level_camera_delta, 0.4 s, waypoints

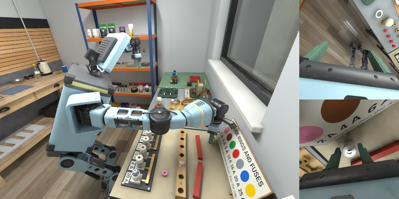R 321 577 576, 0 100 0, -51 0 -86, 47. L -123 304 1198, 0 100 0, 37 0 -93, 110. Base. Camera 1461, -3 47 88, 100 6 0

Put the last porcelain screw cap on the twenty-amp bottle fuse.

R500500500500500500453
